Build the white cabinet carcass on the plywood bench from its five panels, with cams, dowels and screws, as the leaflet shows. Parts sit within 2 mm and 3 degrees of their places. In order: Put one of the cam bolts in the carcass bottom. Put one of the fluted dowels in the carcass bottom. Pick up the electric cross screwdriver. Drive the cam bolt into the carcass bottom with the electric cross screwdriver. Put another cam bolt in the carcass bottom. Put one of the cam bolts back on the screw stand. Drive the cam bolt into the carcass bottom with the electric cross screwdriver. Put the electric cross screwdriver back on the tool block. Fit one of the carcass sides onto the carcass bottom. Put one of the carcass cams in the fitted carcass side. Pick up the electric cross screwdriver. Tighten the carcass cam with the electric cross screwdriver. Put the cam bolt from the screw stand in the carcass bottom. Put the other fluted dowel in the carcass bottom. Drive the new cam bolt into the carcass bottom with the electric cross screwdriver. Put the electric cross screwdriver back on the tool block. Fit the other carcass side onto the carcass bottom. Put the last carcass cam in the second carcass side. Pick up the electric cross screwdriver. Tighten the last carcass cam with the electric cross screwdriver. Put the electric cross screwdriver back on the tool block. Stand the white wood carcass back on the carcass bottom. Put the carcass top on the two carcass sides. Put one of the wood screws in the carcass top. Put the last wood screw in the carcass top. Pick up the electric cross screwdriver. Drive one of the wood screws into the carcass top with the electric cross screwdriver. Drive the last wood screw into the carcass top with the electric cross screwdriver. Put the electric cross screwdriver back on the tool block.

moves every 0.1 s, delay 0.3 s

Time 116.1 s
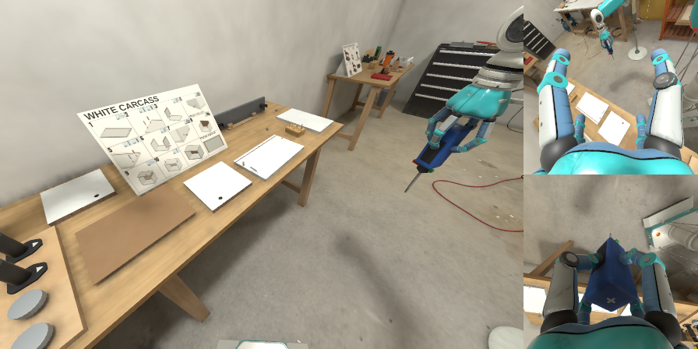C541 R608557339499600501405500468035t500477621i523500621m500525622r476500622e625492269 L457470320588547506525465410126t500573623i573500623m500427623r427500623e379492272 E502542

B500455449
B499452455
B499449458
R500498500 B498447460
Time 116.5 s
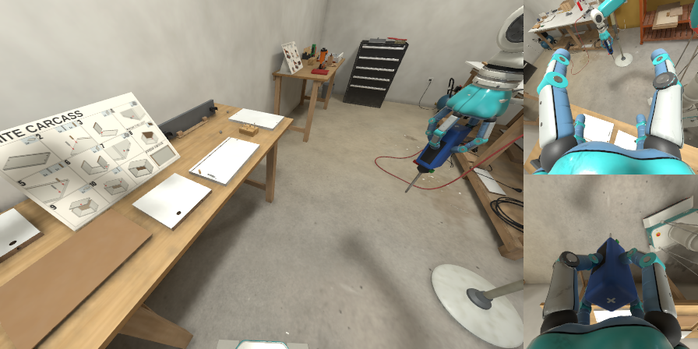C541 R609557339500600500405500468035t500477621i523500621m500525622r476500622e625492268 L457470320588547506525465410126t500573623i573500623m500427623r427500623e379492272 E502542

B498445467
B498443472
B498441480
R499497500i453500451m501451452 B498439491
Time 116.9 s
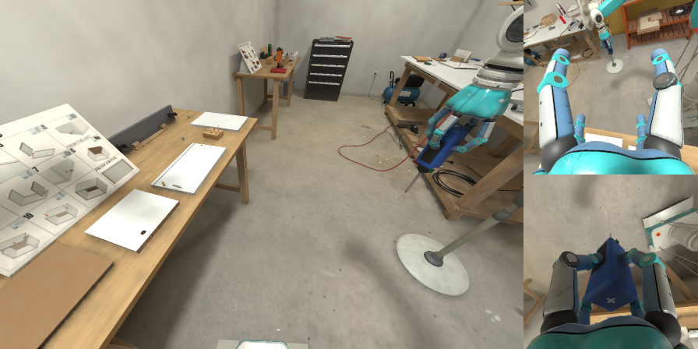C541 R609557339500600500405500468035t500477621i523500621m500525622r476500622e625492269 L457470320588547506525465410126t500573623i573500623m500427623r427500623e379492272 E502542

L499499499 B497438495
R500497499 B496437500
B495436502
B496437500
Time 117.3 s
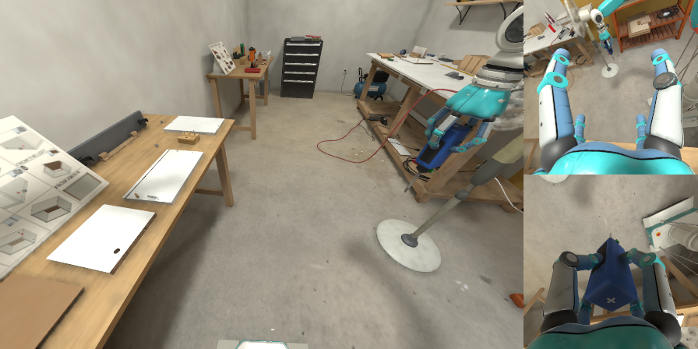C541 R608557339500600500405500468035t500477621i523500621m500525622r476500622e624492268 L457470320588547506525464410126t500573623i573500623m500427623r427500623e379492271 E502542

B500437497
B506436507
B512436518
B518436521
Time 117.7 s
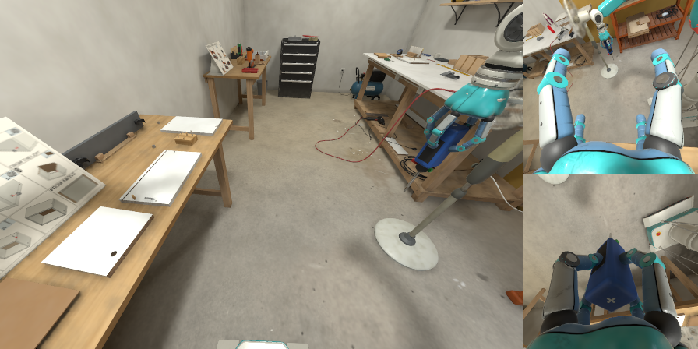C541 R608556339500600501405500468035t500477621i523500621m500525622r476500622e625492269 L457470320588547506525465410126t500573623i573500623m500427623r427500623e380492272 E502542

R498496499 B524437522
L500498497 B529438522
B534438522
B540439522
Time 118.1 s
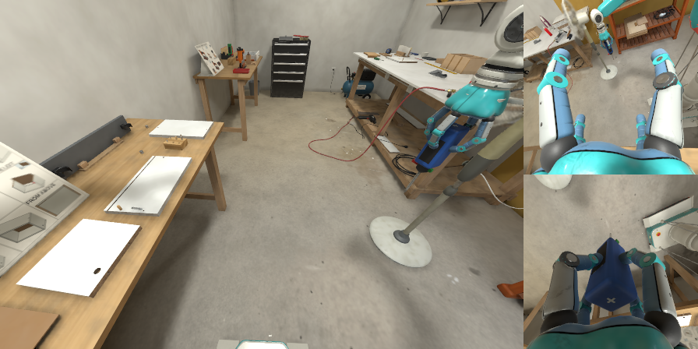C541 R608557339500600500405500468035t500477621i523500621m500525622r476500622e625492269 L457470320588547506525464410126t500573623i573500623m500427623r427500623e380492271 E502542

B546440522
B551441522
B554442522
B558443522
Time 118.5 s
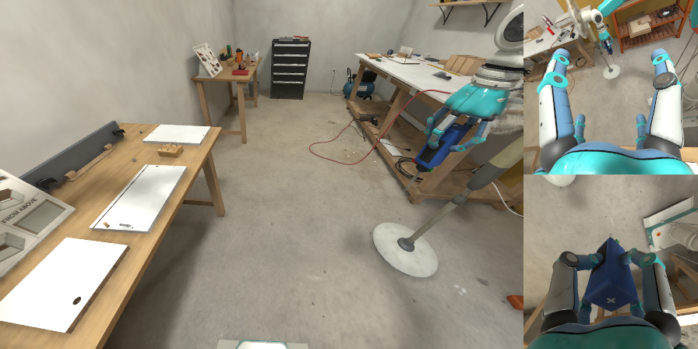C541 R608557339500600500405500468035t500477621i523500621m500525622r476500622e624492269 L457470320588547506525465410126t500573623i573500623m500427623r427500623e379492272 E502542

B561444523
B564445523
B566447523
B568448523
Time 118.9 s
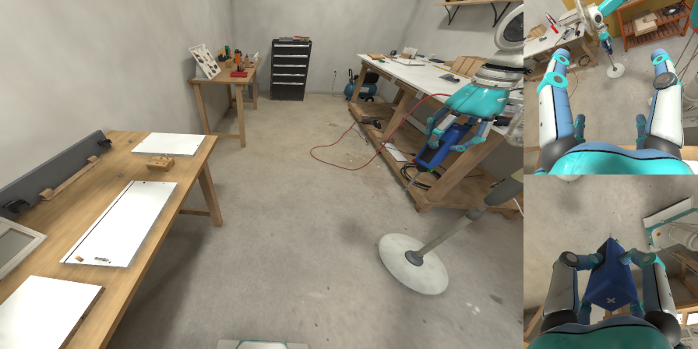C541 R608557339500600500405500468035t500477621i523500621m500525622r476500622e624492269 L457470320588547506525465410126t500573623i573500623m500427623r427500623e379492272 E502542

B570449523
B570451523
B570452523
B570453523
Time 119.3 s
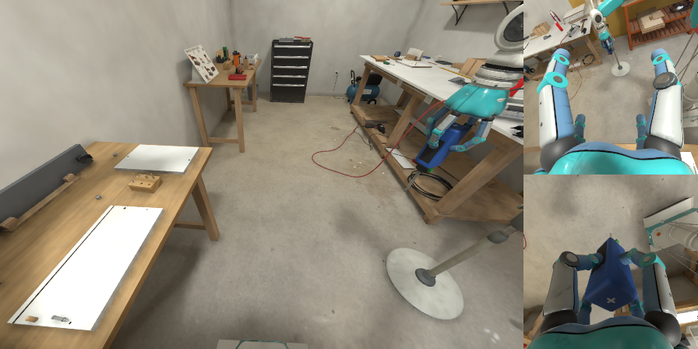C541 R608557339500600500405500468035t500477621i523500621m500525622r476500622e624492269 L457470320588547506525465410126t500573623i573500623m500427623r427500623e379492271 E502542

B569454523
B567456523
R499497498 B566457523
B563458523
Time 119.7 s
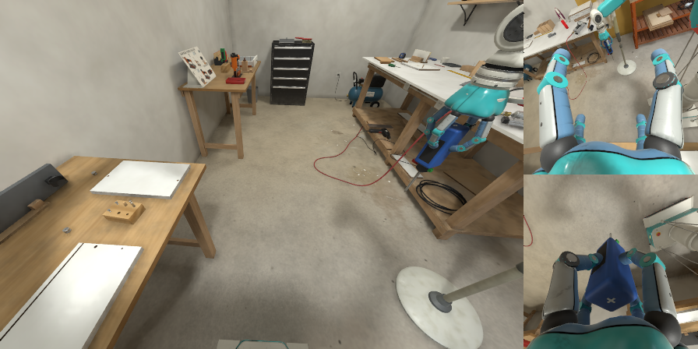C541 R608557339500600500405500468035t500477621i523500621m500525622r476500622e624492269 L457470320588547506525465410126t500573623i573500623m500427623r427500623e379492271 E502542

B560459523
L499498497 B558460524
B554461524
B549462524
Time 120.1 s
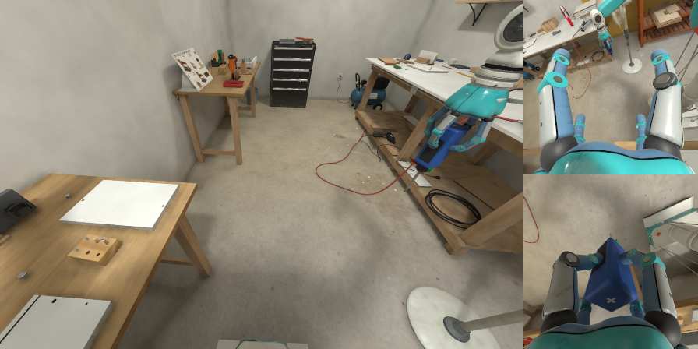C542 R608557339500600500405500468035t500477621i523500621m500525622r476500622e624492268 L457470320588547506525464410126t500573623i573500623m500427623r427500623e379492271 E502542

B545463524
B540463524
B534464524
B530465524
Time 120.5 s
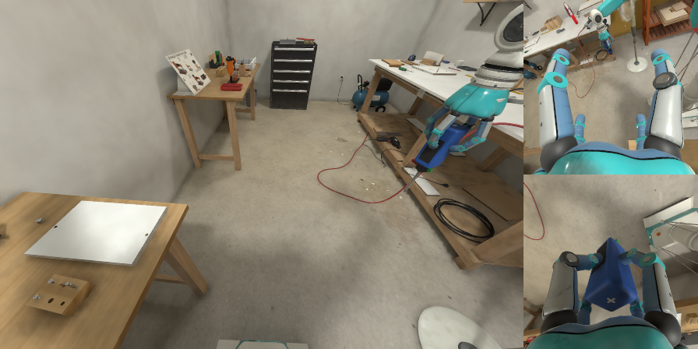C542 R608557339500600500405500468035t500477621i523500621m500525622r476500622e624492268 L457470320588547506525464410126t500573623i573500623m500427623r427500623e379492271 E502542

B524465524
B517465524
B512465524
B506465524
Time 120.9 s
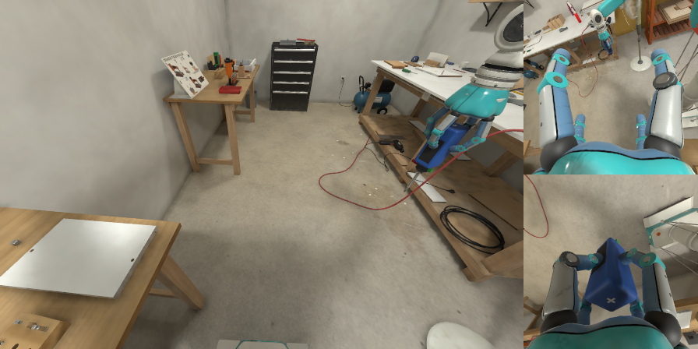C541 R608557339500600500405500468035t500477621i523500621m500525622r476500622e624492269 L457470320588547506525464410126t500573623i573500623m500427623r427500623e379492271 E502542

hold
hold
hold
hold
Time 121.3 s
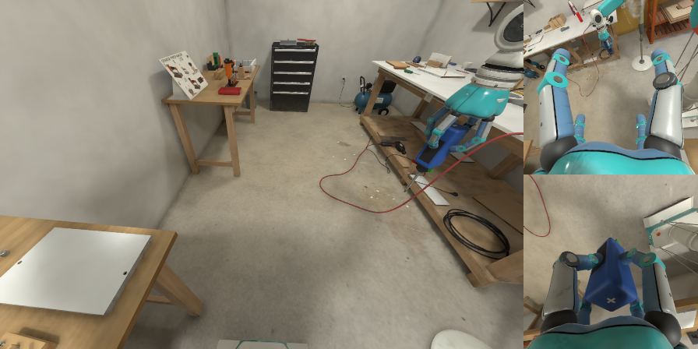C541 R608557339500600500405500468035t500477621i523500621m500525622r476500622e624492268 L457470320588547506525464410126t500573623i573500623m500427623r427500623e379492271 E502542

R502499499
hold
hold
hold
